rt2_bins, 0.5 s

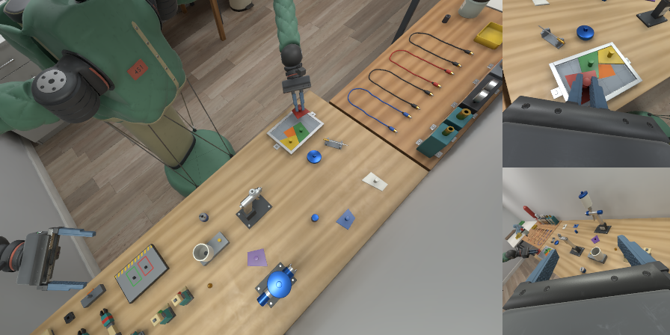R 388 -595 351, 87 36 -33, 28 -92 -27, 110. L 653 197 75, 46 -66 -60, -85 -53 -7, 14. Base. Camera 829 -408 911, -27 31 -91, 90 43 -12

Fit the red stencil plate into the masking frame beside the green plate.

0 129 128 128 128 128 128 0 127 131 108 128 128 130 255 128 128 128
